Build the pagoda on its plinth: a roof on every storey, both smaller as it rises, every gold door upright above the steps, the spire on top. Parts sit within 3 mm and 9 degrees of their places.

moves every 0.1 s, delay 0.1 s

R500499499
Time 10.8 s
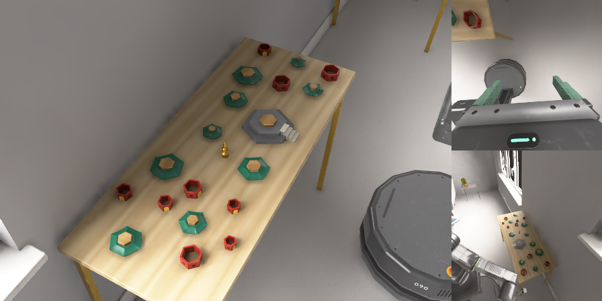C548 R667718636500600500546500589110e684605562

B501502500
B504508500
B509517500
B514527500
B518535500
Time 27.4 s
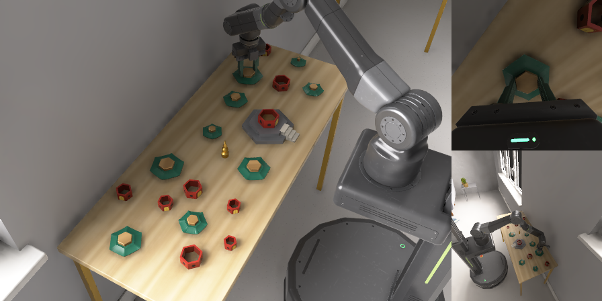C548 R521783606500600500592500540046e552663543

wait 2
R500497498501500500492
R501494496
R503488489
R505484480500499500500
R507481468500498500500
R509481458500497500500
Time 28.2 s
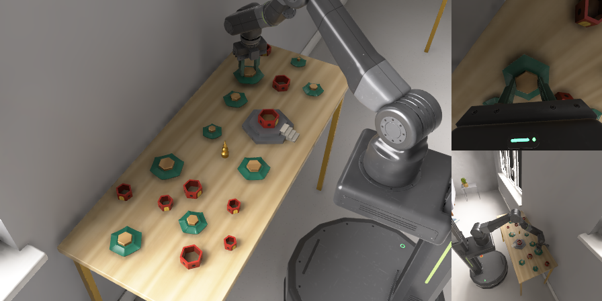C548 R522778600500600501591500541046e553654538

R511481451500497500500
R512482449499497500500
R512483448499497500500
R512483448499497500500
R512483448500497499500
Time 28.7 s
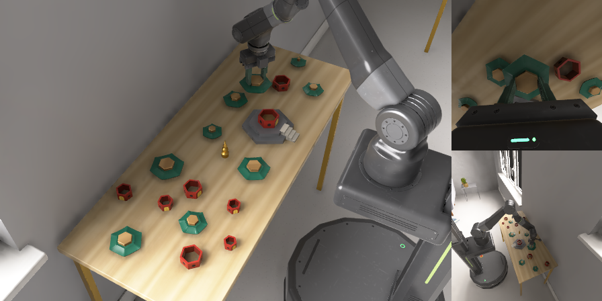C548 R528769574500600500589500546046e556635522

R512483448500497499500
R512485448499497500500
R512488450499497500500
R510495456500497500500
R508502465
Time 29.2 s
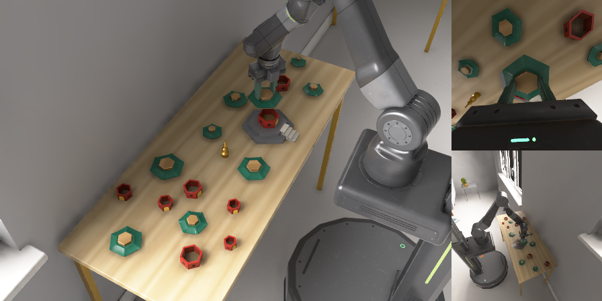C548 R535762547500600500586500551046e559623506

R506507478499499500500
R504509489
R501508495
R500505498
hold
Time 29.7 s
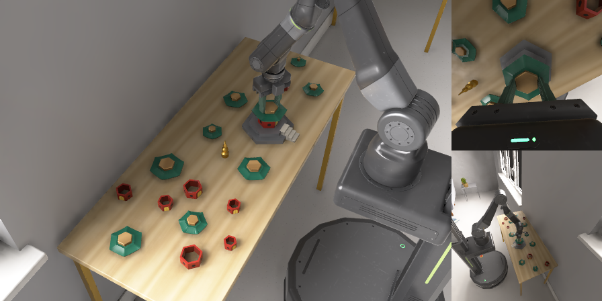C548 R536766539500600500586500552046e557624505

hold
hold
R501501500
R501504500
R501507500
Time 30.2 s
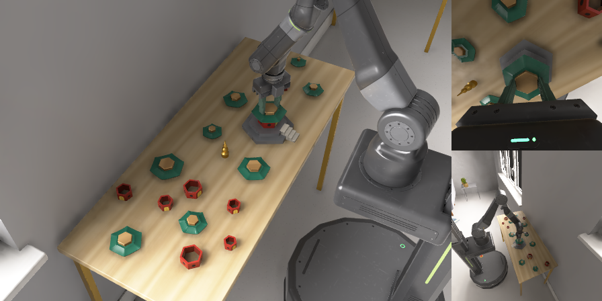C548 R536767539500600500586500552046e556624506

R501507500
R501506499
R501504499
hold
hold
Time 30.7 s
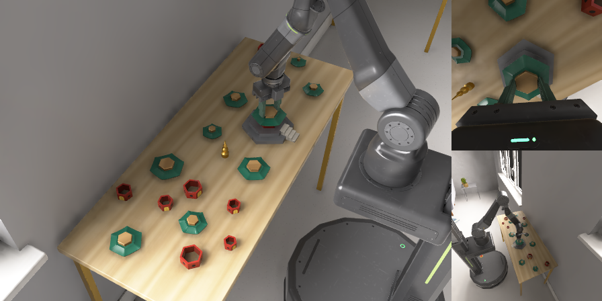C548 R537770539500600500586500552046e555626507

R500500499501499500515
hold
R500500500500500500500
hold
hold
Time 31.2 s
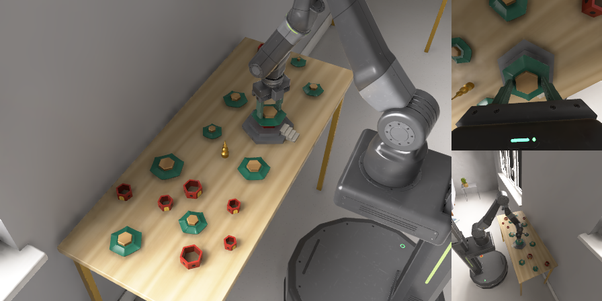C548 R536770539500600500585500552061e554626507

R501499499
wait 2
R501497499
R501493500
R501486501
R502481504500500500514
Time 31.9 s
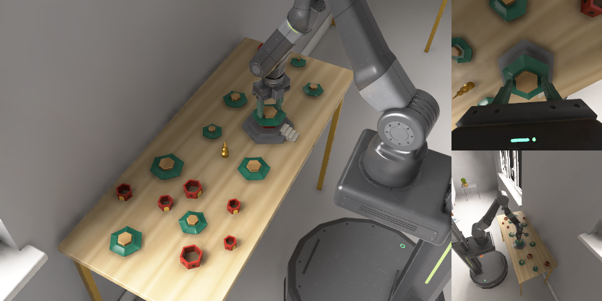C548 R537768539500600500585500552061e556624506

R504483513500499500500
R507488523500498500500
R510497534500498500500
R513504541500497500500
R514509546500497500500
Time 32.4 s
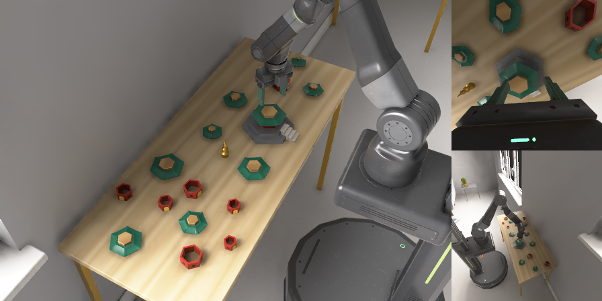C548 R540763551500600500584500554075e562624513

R514510547501497500500
R514510547501497500500
R514509546501497500500
R513509546501497500500
R513510544500497500500
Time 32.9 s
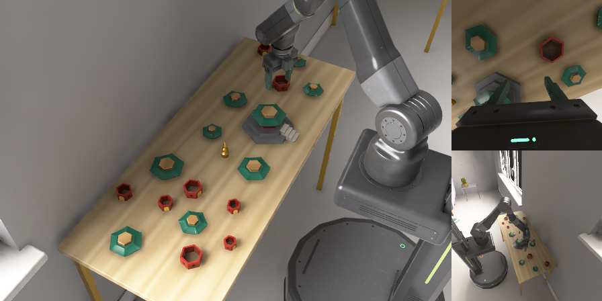C548 R547768576500600500581500559075e565634529

R511511537500498500500
R509512528501498500500
R505512516
R502511508
R501508502
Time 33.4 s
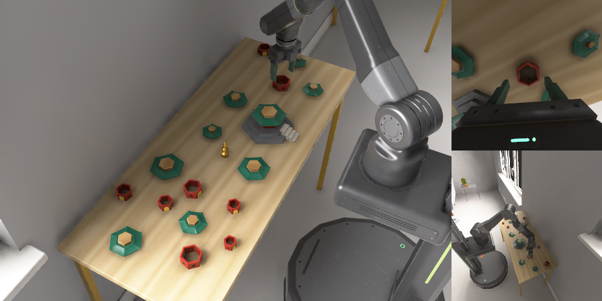C548 R551775592500600500578500562075e567642539

R501504500
hold
hold
hold
R500505499
R500511499
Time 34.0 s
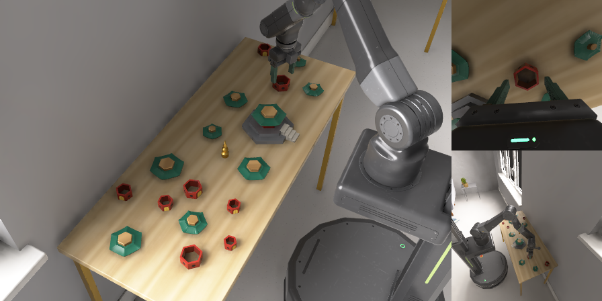C548 R551777592500600500578500562075e566644540

R500516499
R500516499
R500514499
R500509499
R500504499
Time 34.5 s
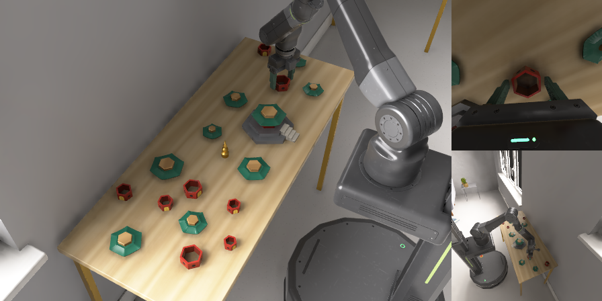C548 R551785592500600500578500562075e564649543

hold
R500499499
R501499498500500500477
hold
hold
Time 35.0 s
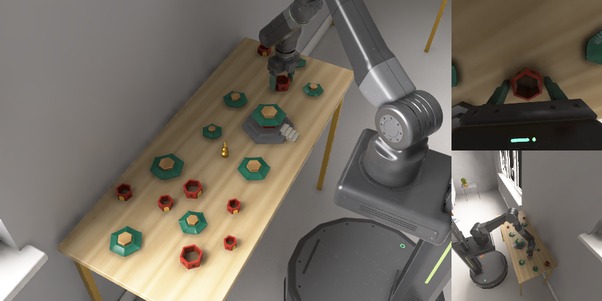C548 R551786592500600500578500562075e564649543

hold
hold
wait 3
R500497499500500500492
R499493497500501500500
R497487490500506500500
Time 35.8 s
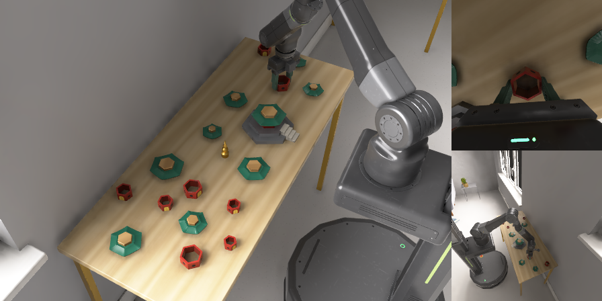C548 R551785592500600500578500562056e564648542

R495482481500512500500
R492476469500519500500
R490474459500525500500
R488473454500528500500
R487474452500530500500
